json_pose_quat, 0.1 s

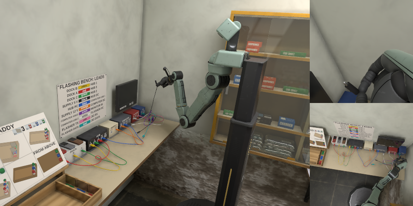R 629 -225 358, 76 17 -63, 22 -98 0, 0, tips 22 46 129, 26 63 130, 8 54 76, -13 51 68. Base. Camera -286 1391 817, 47 -83 -31, -85 -51 7
{"arm": {"position": [0.629, -0.225, 0.358], "rotation": [0.048, -0.897, -0.097, -0.428], "gripper": 0.000, "thumb": [0.022, 0.046, 0.129], "index": [0.026, 0.063, 0.130], "middle": [0.008, 0.054, 0.076], "ring": [-0.013, 0.051, 0.068]}, "base": [0.000, 0.000, 0.000]}

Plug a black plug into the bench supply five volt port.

{"arm": {"position": [0.630, -0.225, 0.360], "rotation": [0.046, -0.897, -0.093, -0.430], "thumb": [0.023, 0.051, 0.126], "index": [0.026, 0.059, 0.128], "ring": [-0.013, 0.051, 0.069]}}
